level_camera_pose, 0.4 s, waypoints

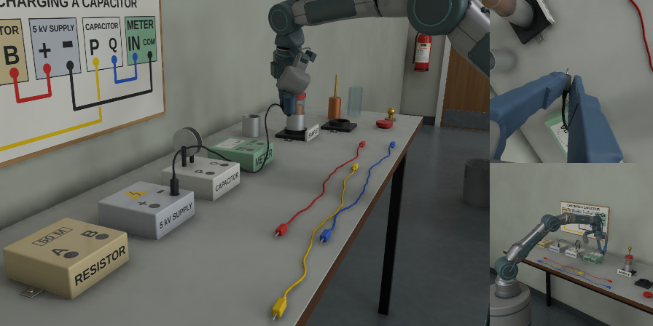R 121 257 1285, 6 96 26, 29 24 -93, 10. Base. Camera 1237, 0 31 95, 100 -1 0
R530564571506596526529524407010 B500500500

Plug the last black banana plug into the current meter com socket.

R522560561476596517494516402000
